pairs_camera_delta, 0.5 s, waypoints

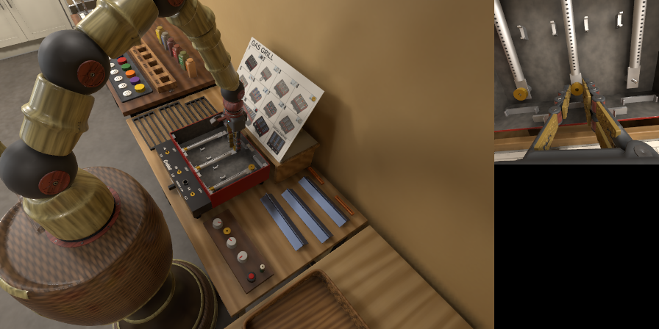R -46 -81 1158, 1 62 78, -48 -69 55, 23. Base. Camera 946, 0 -62 -78

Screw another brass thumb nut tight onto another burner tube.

position x=-1 y=+2 z=+2 rotation rx=-0.1 ry=+0.0 rz=+0.0 grip=+15 | base forward=+0 left=+0 turn_left=+0.0
